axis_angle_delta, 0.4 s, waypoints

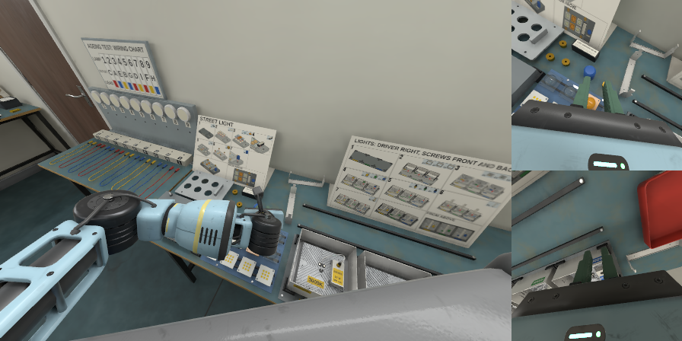R 159 -732 128, -8 5 -100, -66 -75 1, 18. L 456 -85 140, 76 -13 -64, -18 -98 -2, 24. Base. Head -8 42. Camera 111 -12 639, 74 -10 -67, -14 -99 0

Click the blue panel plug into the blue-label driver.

right position: -0.7 2.5 -0.1; rotation: 0.00 0.24 -0.97 24.4
left position: 0.0 0.0 0.0
base: 0.0 0.0 0.0
head: -0.1 -0.1
